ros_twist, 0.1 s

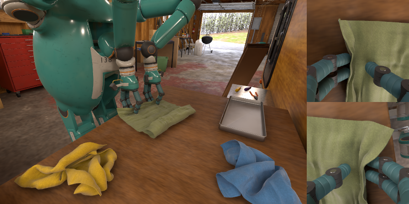R 263 -28 822, 15 0 -99, -97 17 -14, 20, tips 0 -19 145, 12 18 147, -12 18 146. L 289 105 820, 16 0 -99, 97 -17 16, 20, tips 0 19 145, 12 -18 147, -12 -18 147. Base. Camera 655 -511 1138, -47 78 -41, 85 53 3

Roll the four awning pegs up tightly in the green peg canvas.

right_twist: {linear: {x: 0.000, y: 0.000, z: 0.000}, angular: {x: 0.00, y: 0.00, z: 0.00}}
right_gripper: {position: 0.016}
right_thumb: {thumb_x: 0.000, thumb_y: 0.041, thumb_z: -0.007}
right_index: {index_x: 0.000, index_y: -0.033, index_z: -0.010}
right_middle: {middle_x: 0.000, middle_y: -0.021, middle_z: -0.005}
left_twist: {linear: {x: -0.006, y: 0.000, z: 0.002}, angular: {x: 0.00, y: 0.00, z: 0.00}}
left_gripper: {position: 0.015}
left_thumb: {thumb_x: 0.000, thumb_y: -0.038, thumb_z: -0.006}
left_index: {index_x: 0.000, index_y: 0.029, index_z: -0.002}
left_middle: {middle_x: 0.000, middle_y: 0.029, middle_z: -0.010}
cmd_vel: {linear: {x: 0.000, y: 0.000}, angular: {z: 0.00}}
